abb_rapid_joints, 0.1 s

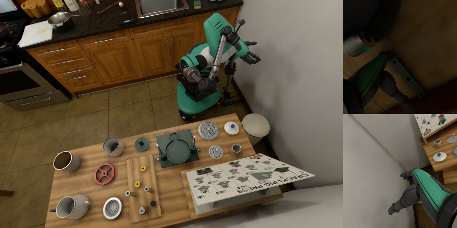R joints 132 10 -38 117 60 -115 149, 451 73 1102, 37 86 -37, 84 -47 -27, 96, tips 15 -12 123, 21 106 124, 4 106 125, -13 107 122, -28 104 102. L joints 27 17 -54 25 -12 -19 -41, 218 374 71, 25 74 -62, 19 59 78, 96, tips 15 36 107, 21 -131 107, 4 -132 108, -13 -131 104, -31 -125 83. Torso joints 17. Base. Camera 911 -718 1762, -47 18 -86, 49 87 -9
T_ROB_R: MoveAbsJ [132.0,9.8,-37.9,116.9,60.0,-115.5,149.0], vmax, fine, tool0;
T_ROB_R: g_MoveTo 96.0;
T_ROB_R: Set_thumb [14.9,-12.0,123.1];
T_ROB_R: Set_index [21.1,105.7,124.2];
T_ROB_R: Set_middle [3.9,106.3,125.3];
T_ROB_R: Set_ring [-12.5,106.7,121.6];
T_ROB_R: Set_little [-28.2,104.4,102.2];
T_ROB_L: MoveAbsJ [27.0,16.9,-54.5,24.9,-11.7,-18.7,-41.5], vmax, fine, tool0;
T_ROB_L: g_MoveTo 96.0;
T_ROB_L: Set_thumb [15.1,36.5,106.6];
T_ROB_L: Set_index [20.7,-130.7,106.6];
T_ROB_L: Set_middle [4.0,-131.7,107.7];
T_ROB_L: Set_ring [-12.8,-131.0,104.2];
T_ROB_L: Set_little [-30.7,-125.2,83.0];
Set_torso [17.1];
Set_base [0.0,0.0,0.0];

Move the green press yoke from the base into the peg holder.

T_ROB_L: MoveAbsJ [27.5,17.3,-54.5,23.7,-11.0,-17.7,-42.1], vmax, fine, tool0;
T_ROB_L: Set_thumb [15.0,36.6,106.5];
T_ROB_L: Set_index [20.8,-129.4,106.8];
T_ROB_L: Set_middle [4.0,-129.4,108.9];
T_ROB_L: Set_ring [-12.8,-131.1,104.1];
T_ROB_L: Set_little [-30.2,-125.3,82.9];
Set_base [0.1,0.2,0.0];
